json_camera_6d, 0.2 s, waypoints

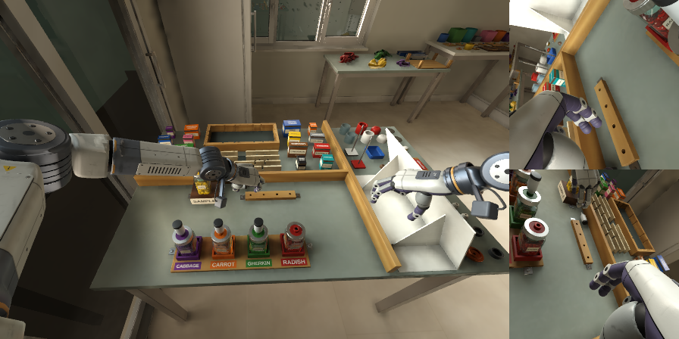R 363 97 534, 0 70 72, -76 -47 46, 74, tips 15 2 124, 24 92 125, 6 92 125, -10 40 66, -22 39 59. L -28 67 723, -8 40 91, -99 9 -13, 50, tips 15 -14 124, 24 -79 126, 6 -80 125, -10 -40 66, -21 -39 59. Base. Camera 700, 0 -70 -72
{"right": {"position": [0.363, 0.097, 0.534], "rotation": [-0.655, 0.543, -0.526, -0.756, -0.470, 0.457], "gripper": 0.074, "thumb": [0.015, 0.002, 0.124], "index": [0.024, 0.092, 0.125], "middle": [0.006, 0.092, 0.125], "ring": [-0.010, 0.040, 0.066], "little": [-0.022, 0.039, 0.059]}, "left": {"position": [-0.028, 0.067, 0.723], "rotation": [0.131, 0.911, -0.391, -0.988, 0.086, -0.130], "gripper": 0.050, "thumb": [0.015, -0.014, 0.124], "index": [0.024, -0.079, 0.126], "middle": [0.006, -0.080, 0.125], "ring": [-0.010, -0.040, 0.066], "little": [-0.021, -0.039, 0.059]}, "base": [0.000, 0.000, 0.000]}

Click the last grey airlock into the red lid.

{"right": {"position": [0.385, 0.120, 0.533], "rotation": [-0.681, 0.526, -0.510, -0.732, -0.488, 0.475], "gripper": 0.074, "thumb": [0.015, 0.002, 0.125], "index": [0.024, 0.092, 0.125], "middle": [0.006, 0.092, 0.125], "ring": [-0.010, 0.040, 0.066], "little": [-0.022, 0.039, 0.059]}, "left": {"position": [-0.040, 0.051, 0.776], "rotation": [0.057, 0.959, -0.279, -0.995, 0.032, -0.093], "gripper": 0.051, "thumb": [0.015, -0.014, 0.124], "index": [0.024, -0.079, 0.126], "middle": [0.006, -0.080, 0.125], "ring": [-0.010, -0.041, 0.065], "little": [-0.021, -0.039, 0.059]}, "base": [0.000, 0.000, 0.000]}
